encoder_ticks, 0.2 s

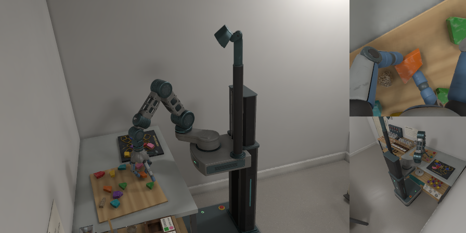R joints 41 -66 23 121 0 36 -1, 487 34 43, 0 0 -100, 90 44 0, 31, tips 0 -25 157, 121 0 141, 0 26 157, -121 0 141. Torso joints 574. Base. Camera 544 1517 1042, -17 -90 -41, -97 22 -8
2511,1297,2305,3425,2048,2460,2042,31,0,-25,157,121,0,141,0,26,157,-121,0,141,574,0,0,2048

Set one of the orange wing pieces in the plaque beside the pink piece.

2531,1307,2266,3429,2049,2507,1999,16,0,-21,157,118,0,144,0,20,156,-116,0,145,574,0,0,2048
